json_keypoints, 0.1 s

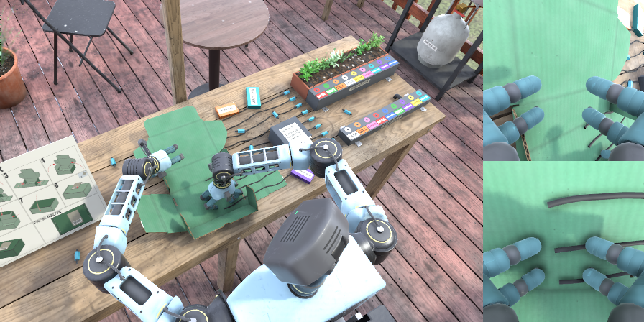R 479 -25 -1, 0 0 -100, 1 -100 0, 39, tips 19 -28 112, 19 28 112, -19 28 112, -19 -28 112. L 667 82 79, 45 -57 -69, -15 -81 57, 39, tips 19 28 112, 19 -28 112, -19 -28 112, -19 28 112. Base. Camera -77 274 1171, 48 -31 -82, -46 -88 7
{"right": {"points": [479.5, -24.8, 118.8, 479.3, 4.8, -1.2, 479.7, -54.5, -1.2], "thumb": [18.6, -27.7, 111.9], "index": [18.6, 27.8, 112.0], "middle": [-18.6, 27.8, 112.1], "ring": [-18.6, -27.8, 112.0]}, "left": {"points": [613.4, 150.3, 161.8, 663.0, 58.1, 96.1, 671.7, 106.1, 62.2], "thumb": [18.6, 27.8, 112.0], "index": [18.6, -27.8, 112.1], "middle": [-18.6, -28.0, 112.2], "ring": [-18.6, 27.6, 112.1]}, "base": [0.0, 0.0, 0.000]}

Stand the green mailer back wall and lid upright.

{"right": {"points": [479.1, -26.2, 107.4, 479.0, 4.2, -12.6, 479.6, -56.5, -12.6], "thumb": [18.6, -29.4, 112.6], "index": [18.6, 29.2, 113.4], "middle": [-18.6, 31.7, 116.0], "ring": [-18.6, -32.8, 115.0]}, "left": {"points": [562.3, 147.8, 173.8, 620.6, 56.8, 113.8, 633.9, 105.2, 82.5], "thumb": [18.6, 28.2, 112.4], "index": [18.6, -27.7, 112.1], "middle": [-18.6, -27.2, 112.5], "ring": [-18.6, 27.3, 112.8]}, "base": [-0.1, 0.0, 0.000]}
